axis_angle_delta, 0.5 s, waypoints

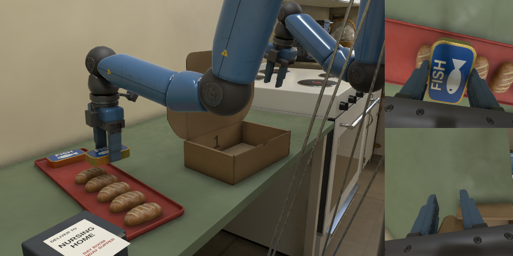R 407 -293 980, 24 -6 -97, -97 -1 -24, 36. L 496 309 869, 5 1 -100, -100 4 -5, 60. Base. Camera -216 702 1172, 69 -66 -30, -70 -71 -2

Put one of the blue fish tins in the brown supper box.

right position: 0.0 0.0 0.0
left position: -13.3 -3.5 2.2; rotation: -0.72 0.25 0.64 0.9; gripper: 5.6
base: 0.0 0.0 0.0
